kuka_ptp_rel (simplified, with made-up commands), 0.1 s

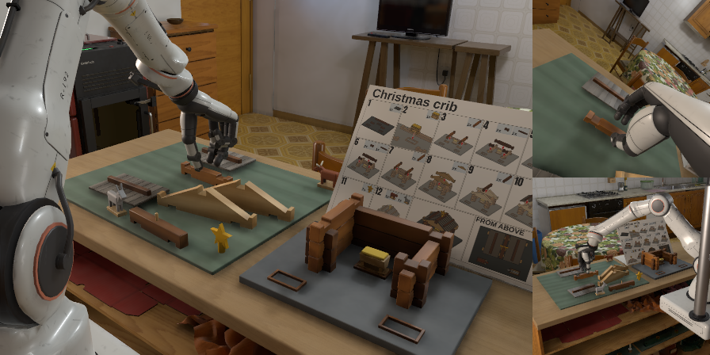R joints -34 36 87 -49 37 54, 700 358 62, 0 0 -100, 100 -1 0, 30, tips 21 41 176, 34 92 178, 9 92 178, -14 57 94, -30 55 85. Torso joints 474. Base. Camera -101 -455 502, 72 57 -39, 62 -78 1

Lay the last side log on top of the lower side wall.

PTP_REL {A1 0.07, A2 0.07, A3 0.34, A4 -0.04, A5 -0.78, A6 0.43}
